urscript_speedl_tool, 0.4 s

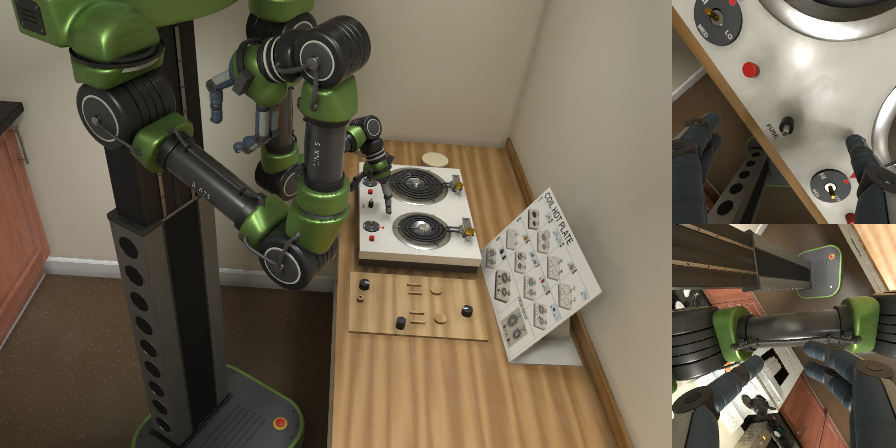R -129 452 796, -40 88 24, 75 47 -47, 40, tips 0 -29 145, 12 28 146, -12 28 146. L 179 1081 1521, -6 99 12, 76 13 -64, 126, tips 0 73 146, 12 -70 147, -12 -71 147. Base. Camera 2049, 4 62 79, 100 -6 0

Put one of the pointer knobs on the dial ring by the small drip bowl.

speedl(in_tool([0.000, 0.000, 0.000, 0.00, 0.00, 0.00]), a=5) # right
rq_move(174) # right
set_thumb([0.000, 0.000, 0.000]) # right
set_index([0.000, 0.000, 0.000]) # right
set_middle([0.000, 0.000, 0.000]) # right
speedl(in_tool([-0.014, 0.048, -0.056, -0.01, 0.02, 0.14]), a=5) # left
rq_move(37) # left
set_thumb([0.000, -0.032, 0.001]) # left
set_index([0.000, 0.032, 0.001]) # left
set_middle([0.000, 0.032, 0.001]) # left
set_base([0.000, 0.000, 0.000])
